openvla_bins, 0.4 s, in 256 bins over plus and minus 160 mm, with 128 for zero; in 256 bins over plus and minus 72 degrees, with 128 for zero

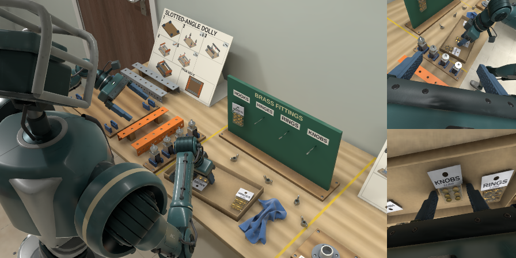R 34 162 1400, 26 52 81, -81 -34 48, 58. L -192 -76 1394, 79 60 12, -37 63 -69, 110. Base. Camera 1058, -6 -75 -65

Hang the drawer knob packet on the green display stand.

128 128 128 128 129 129 76 128 128 128 128 128 128 255 128 128 128
